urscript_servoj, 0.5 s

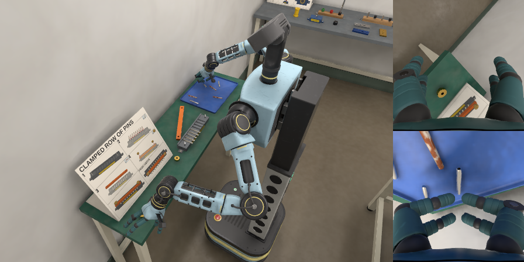R joints 80 56 -110 79 61 -48 -20, 583 -414 40, 39 -22 -89, 48 88 0, 8, tips 19 -12 109, 19 12 109, -19 12 109, -19 -12 109. L joints -53 29 49 125 27 -72 -136, 240 600 84, 23 50 -84, 50 68 54, 112, tips 19 66 131, 19 -66 131, -19 -66 131, -19 66 131. Torso joints 694. Base. Camera -191 911 1134, 37 -59 -72, -85 -53 1
servoj([1.3964, 0.9840, -1.9154, 1.3856, 1.0578, -0.8414, -0.3498]) # right
rq_move(236) # right
set_thumb([0.019, -0.012, 0.109]) # right
set_index([0.019, 0.012, 0.109]) # right
set_middle([-0.019, 0.012, 0.109]) # right
set_ring([-0.019, -0.012, 0.109]) # right
servoj([-0.9181, 0.5142, 0.8516, 2.1766, 0.4635, -1.2622, -2.3748]) # left
rq_move(0) # left
set_thumb([0.019, 0.066, 0.131]) # left
set_index([0.019, -0.066, 0.131]) # left
set_middle([-0.019, -0.066, 0.131]) # left
set_ring([-0.019, 0.066, 0.131]) # left
set_torso([0.694])
set_base([0.000, 0.000, 0.0000])

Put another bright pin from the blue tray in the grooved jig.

servoj([1.3260, 0.8990, -1.9097, 1.2423, 1.0721, -0.7837, -0.3478]) # right
rq_move(237) # right
set_middle([-0.019, 0.012, 0.110]) # right
set_ring([-0.019, -0.012, 0.110]) # right
set_base([0.000, 0.000, -0.0001])
